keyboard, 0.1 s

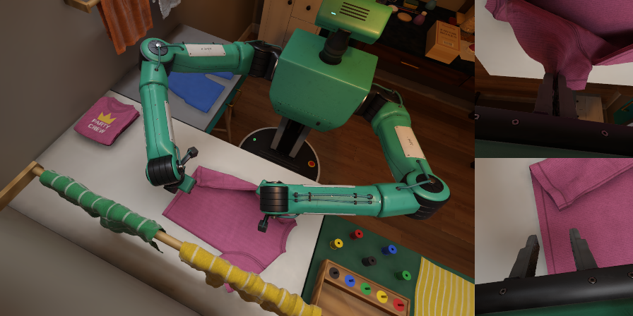R -110 787 336, 14 96 25, 88 0 -48, 40. L 201 761 297, 27 88 40, -83 0 56, 4. Base. Camera 1664, 8 87 49, 100 -9 0

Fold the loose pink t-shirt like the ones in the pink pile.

L> d3 r1 w5 q1 z2
